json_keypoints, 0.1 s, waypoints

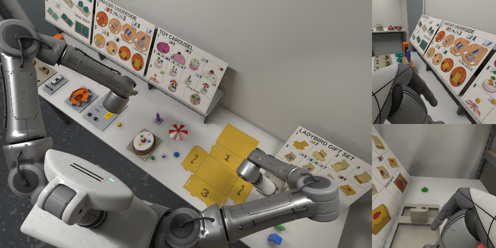R 463 -558 926, 45 -23 -86, -51 -86 -3, 15, tips 15 29 134, 16 73 136, 7 47 80, -11 43 71. L 603 199 1143, 55 -26 -79, -43 -90 -1, 16, tips 15 -28 134, 16 -73 136, 7 -47 80, -11 -44 71. Base. Camera 54 -218 2015, 46 12 -88, 33 -94 4
{"right": {"points": [409.6, -529.6, 1029.9, 472.1, -542.8, 926.8, 454.2, -572.8, 925.7], "thumb": [15.0, 28.9, 134.5], "index": [16.3, 73.0, 135.8], "middle": [6.9, 47.1, 80.2], "ring": [-10.6, 43.3, 71.1]}, "left": {"points": [536.3, 229.7, 1237.5, 594.8, 182.3, 1142.5, 610.4, 214.7, 1142.6], "thumb": [14.8, -27.9, 134.4], "index": [16.5, -72.8, 135.6], "middle": [6.7, -47.3, 80.2], "ring": [-10.6, -43.5, 71.2]}, "base": [0.0, 0.0, 0.000]}

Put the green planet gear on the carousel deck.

{"right": {"points": [386.1, -594.9, 1030.3, 445.3, -616.0, 926.5, 423.3, -643.7, 925.7], "thumb": [14.8, 29.0, 134.5], "index": [16.1, 72.5, 135.8], "middle": [6.8, 47.2, 80.1], "ring": [-10.6, 43.3, 71.2]}, "left": {"points": [536.8, 231.0, 1237.6, 595.1, 183.1, 1142.5, 610.7, 216.0, 1142.5], "thumb": [14.6, -26.6, 134.7], "index": [16.3, -72.6, 135.6], "middle": [6.5, -47.2, 78.9], "ring": [-10.6, -43.5, 71.4]}}
